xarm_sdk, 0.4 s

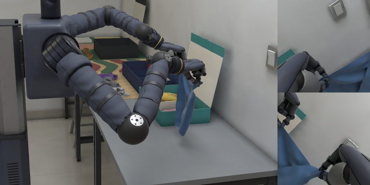R 581 -129 1102, 53 17 -83, 76 35 55, 0, tips 12 40 125, 17 52 126, 6 45 63, -10 43 56, -22 42 51. L 581 57 1102, 29 -19 -94, -95 10 -31, 0, tips 15 -41 122, 17 -54 124, 7 -45 63, -10 -43 56, -22 -42 51. Base. Camera -38 -1567 1556, 25 92 -31, 97 -25 2
right.set_servo_cartesian([580.8, -129.0, 1102.1, 146.5, 3.4, 112.5])
right.set_gripper_position(0)
right.move_thumb(12.2, 40.3, 124.8)
right.move_index(16.7, 51.8, 125.7)
right.move_middle(6.3, 44.8, 62.8)
right.move_ring(-10.1, 43.2, 55.7)
right.move_little(-21.9, 41.8, 50.8)
left.set_servo_cartesian([581.1, 57.1, 1101.9, -161.7, -8.6, -98.7])
left.set_gripper_position(0)
left.move_thumb(15.4, -40.9, 122.3)
left.move_index(17.0, -54.0, 124.0)
left.move_middle(6.8, -44.8, 62.7)
left.move_ring(-10.0, -43.1, 55.8)
left.move_little(-22.0, -42.1, 50.6)
base.move(0.0, 0.0, 0.0)

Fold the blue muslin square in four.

right.set_servo_cartesian([580.0, -125.0, 1101.6, 138.3, 18.2, 115.7])
right.move_thumb(16.7, 56.7, 118.7)
right.move_index(19.2, 36.4, 119.7)
right.move_middle(6.3, 44.8, 62.7)
right.move_ring(-10.3, 43.5, 55.6)
right.move_little(-21.5, 41.8, 50.8)
left.set_servo_cartesian([580.9, 57.0, 1102.0, -161.7, -8.6, -98.7])
left.move_thumb(16.5, -48.9, 119.4)
left.move_index(18.5, -44.1, 120.0)
left.move_middle(6.7, -44.5, 63.3)
left.move_ring(-10.2, -43.3, 55.7)
left.move_little(-21.6, -42.1, 50.5)
